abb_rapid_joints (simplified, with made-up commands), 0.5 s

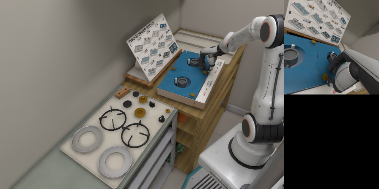R joints 37 15 116 41 23 -72, 569 -285 94, 0 -1 -100, 98 -20 1, 23, tips 17 46 175, 34 91 178, 9 90 177, -14 57 93, -31 56 84. Torso joints 494. Base. Camera -77 595 942, 60 -36 -71, -58 -81 -8
MoveAbsJ [36.7,15.0,116.2,41.2,23.4,-71.6], v10, fine, tool0;
g_MoveTo 23.1;
Set_thumb [17.2,46.1,175.2];
Set_index [33.6,90.6,178.2];
Set_middle [9.0,90.3,177.4];
Set_ring [-13.9,57.0,93.5];
Set_little [-30.5,55.7,84.2];
Set_torso [493.8];
Set_base [0.0,0.0,0.0];

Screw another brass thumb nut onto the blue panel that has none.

MoveAbsJ [32.0,14.9,116.4,37.4,20.6,-63.0], v80, fine, tool0;
g_MoveTo 30.8;
Set_thumb [23.1,38.6,177.2];
Set_ring [-14.2,57.5,93.3];
Set_little [-30.3,55.6,83.5];
Set_base [-0.1,0.0,0.0];
